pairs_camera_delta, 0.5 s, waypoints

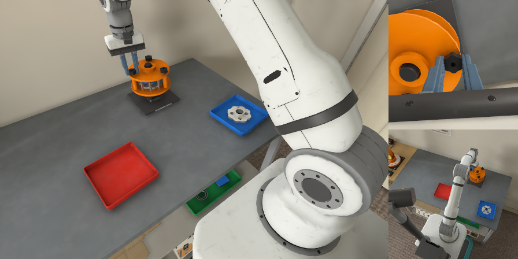R -219 -208 743, 0 69 72, -88 34 -33, 23. Base. Camera 541, 0 -70 -72

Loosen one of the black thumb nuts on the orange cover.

position x=+0 y=+0 z=-1 rotation rx=-0.1 ry=+15.1 rz=+15.6 grip=+15 | base forward=+0 left=+0 turn_left=+0.0
